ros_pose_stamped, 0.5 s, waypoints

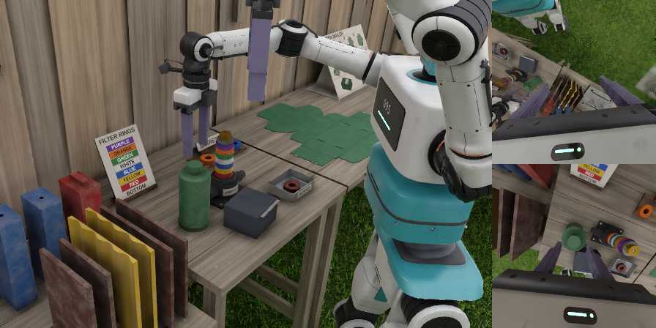R 573 -136 247, 0 0 -100, -45 -89 0, 63. L 448 241 573, 0 0 -100, 0 100 0, 128. Base. Camera 477 962 822, -3 -87 -49, -100 0 6
right_pose: {position: {x: 0.5728, y: -0.1363, z: 0.2466}, orientation: {x: 0.972, y: -0.234, z: -0.001, w: 0.001}}
right_gripper: {position: 0.0627}
left_pose: {position: {x: 0.4475, y: 0.2408, z: 0.5731}, orientation: {x: 0.000, y: 1.000, z: 0.000, w: 0.001}}
left_gripper: {position: 0.1280}
base: {forward: 0.0000, left: 0.0000, turn_left: 0.000}

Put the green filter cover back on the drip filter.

right_pose: {position: {x: 0.5746, y: -0.1373, z: 0.1842}, orientation: {x: 0.974, y: -0.224, z: 0.002, w: 0.000}}
left_pose: {position: {x: 0.4476, y: 0.2404, z: 0.5731}, orientation: {x: 0.000, y: 1.000, z: 0.000, w: 0.001}}
